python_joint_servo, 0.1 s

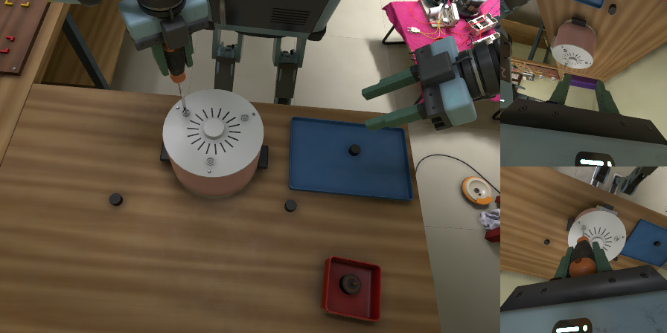R joints 119 41 -74 128 -72 103 -122, 348 -152 290, 0 0 -100, -53 85 0, 33. L joints 112 63 -73 117 123 -68 -37, 425 166 324, 1 -71 -71, 100 1 1, 46. Torso joints 444. Base. Camera 718 -32 730, -40 4 -92, -7 100 7
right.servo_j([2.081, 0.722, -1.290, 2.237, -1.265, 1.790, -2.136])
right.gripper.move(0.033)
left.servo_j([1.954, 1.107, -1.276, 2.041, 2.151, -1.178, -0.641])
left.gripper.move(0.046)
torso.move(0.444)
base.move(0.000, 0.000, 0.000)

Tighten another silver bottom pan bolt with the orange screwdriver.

right.servo_j([2.111, 0.730, -1.340, 2.242, -1.269, 1.752, -2.252])
right.gripper.move(0.000)
left.servo_j([1.957, 1.106, -1.275, 2.042, 2.152, -1.180, -0.639])
